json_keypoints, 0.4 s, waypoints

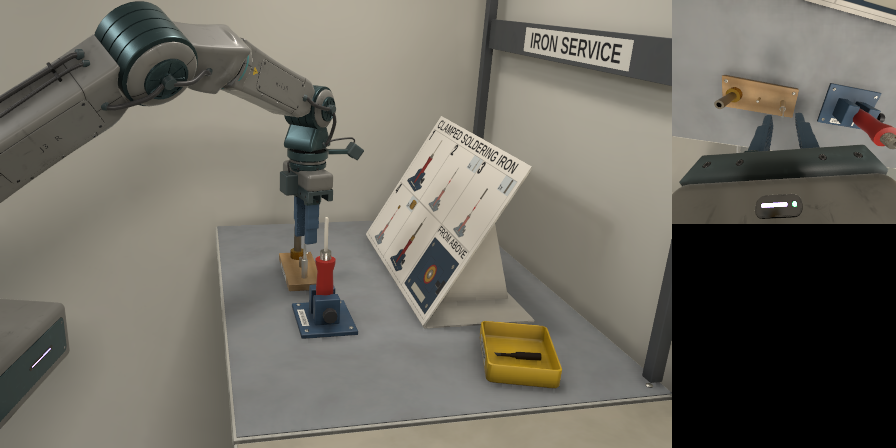R 500 448 101, -1 0 -100, 53 -85 -1, 32. Camera 630 -629 504, -7 94 -33, 100 8 3
{"arm": {"points": [501.3, 448.0, 220.9, 486.7, 470.2, 101.0, 514.0, 426.1, 100.8]}}

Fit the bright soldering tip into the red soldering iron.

{"arm": {"points": [500.6, 450.3, 160.7, 486.0, 472.6, 40.9, 513.3, 428.4, 40.6]}}
